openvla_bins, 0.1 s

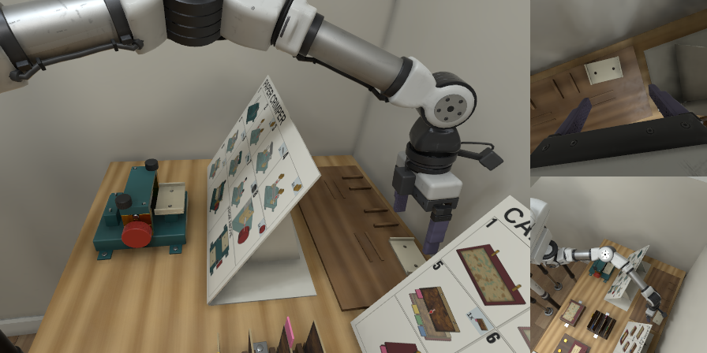R 262 85 540, 7 85 52, 7 51 -85, 101. Base. Camera 480, 7 -82 -57

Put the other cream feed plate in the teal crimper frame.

134 130 135 131 130 125 234 128 128 128
